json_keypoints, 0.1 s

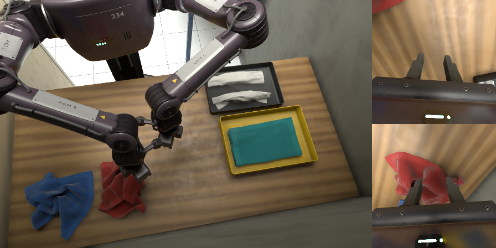R 533 -53 142, 7 -3 -100, 93 36 5, 46. L 453 82 137, 0 0 -100, -86 52 0, 38. Base. Camera 701 29 1012, -30 14 -94, 32 95 3
{"right": {"points": [524.4, -49.7, 261.5, 502.4, -65.4, 140.1, 563.5, -41.4, 143.7]}, "left": {"points": [453.5, 81.5, 257.4, 428.4, 96.7, 137.4, 478.3, 66.7, 137.3]}, "base": [0.0, 0.0, 0.000]}

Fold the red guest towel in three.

{"right": {"points": [541.6, -62.8, 256.4, 526.5, -83.2, 135.3, 579.2, -53.3, 138.9]}, "left": {"points": [442.2, 43.7, 249.7, 420.1, 60.1, 129.7, 463.7, 27.7, 129.6]}, "base": [0.0, 0.1, 0.000]}
